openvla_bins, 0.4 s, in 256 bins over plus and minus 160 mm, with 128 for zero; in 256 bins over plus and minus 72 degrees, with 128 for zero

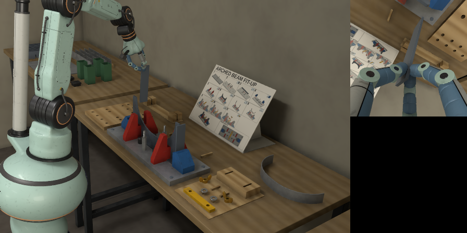R -144 -213 1819, 29 77 57, -57 -33 75, 0, tips 0 -9 146, 5 5 145, -5 5 146. Base. Camera 1706, 4 -92 -40

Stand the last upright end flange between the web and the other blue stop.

102 159 123 123 125 134 75 128 128 128 128 128 128 128 128 128 128 128 128
